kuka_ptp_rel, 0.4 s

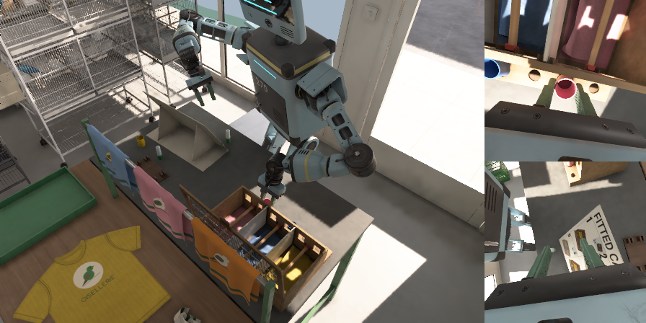R joints 119 52 -100 124 118 -61 -37, 347 -112 307, -11 51 -85, 98 22 0, 56. L joints 76 79 -95 130 52 -67 76, 330 366 75, 21 6 -98, 27 -96 0, 37. Torso joints 496. Base. Camera 880 1077 1242, -36 -60 -72, -86 51 0

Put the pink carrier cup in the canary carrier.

L: PTP_REL {A1 -0.60, A2 -0.41, A3 -0.23, A4 -0.57, A5 -0.69, A6 0.56, A7 0.27}
L: GRIP(33.6)
